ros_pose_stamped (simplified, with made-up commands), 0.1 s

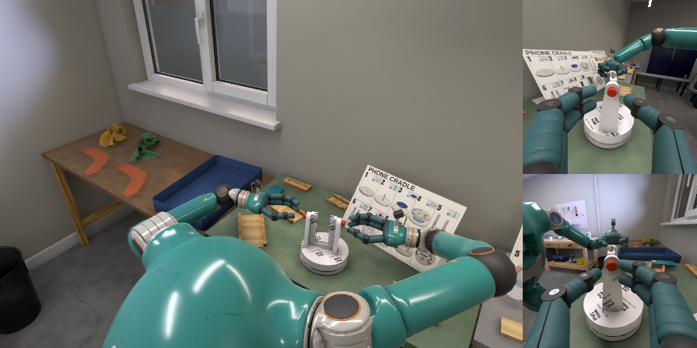R 528 -82 162, -30 96 0, 96 30 0, 23, tips 0 -20 145, 12 20 147, -12 20 146. L 482 107 169, 29 -96 -4, -96 -29 3, 38, tips 0 28 146, 12 -27 147, -12 -27 147. Base. Camera -294 -351 855, 69 51 -52, 59 -81 -2
right_pose: {position: {x: 0.5277, y: -0.0815, z: 0.1616}, orientation: {x: -0.417, y: -0.569, z: -0.422, w: 0.569}}
right_gripper: {position: 0.0230}
right_thumb: {thumb_x: 0.0000, thumb_y: -0.0204, thumb_z: 0.1452}
right_index: {index_x: 0.0115, index_y: 0.0198, index_z: 0.1466}
right_middle: {middle_x: -0.0115, middle_y: 0.0195, middle_z: 0.1463}
left_pose: {position: {x: 0.4818, y: 0.1065, z: 0.1686}, orientation: {x: 0.585, y: -0.420, z: 0.549, w: 0.424}}
left_gripper: {position: 0.0378}
left_thumb: {thumb_x: 0.0000, thumb_y: 0.0282, thumb_z: 0.1459}
left_index: {index_x: 0.0115, index_y: -0.0266, index_z: 0.1466}
left_middle: {middle_x: -0.0115, middle_y: -0.0268, middle_z: 0.1469}
base: {forward: 0.0000, left: 0.0000, turn_left: 0.000}

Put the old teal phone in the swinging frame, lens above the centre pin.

right_pose: {position: {x: 0.5311, y: -0.0964, z: 0.1630}, orientation: {x: -0.417, y: -0.569, z: -0.422, w: 0.570}}
right_thumb: {thumb_x: 0.0000, thumb_y: -0.0207, thumb_z: 0.1452}
right_index: {index_x: 0.0115, index_y: 0.0203, index_z: 0.1468}
right_middle: {middle_x: -0.0115, middle_y: 0.0198, middle_z: 0.1462}
left_pose: {position: {x: 0.5125, y: 0.1450, z: 0.1711}, orientation: {x: 0.658, y: -0.425, z: 0.460, w: 0.419}}
left_gripper: {position: 0.0772}
left_thumb: {thumb_x: 0.0000, thumb_y: 0.0482, thumb_z: 0.1458}
left_index: {index_x: 0.0115, index_y: -0.0476, index_z: 0.1466}
left_middle: {middle_x: -0.0115, middle_y: -0.0470, middle_z: 0.1468}
base: {forward: 0.0001, left: 0.0000, turn_left: 0.000}
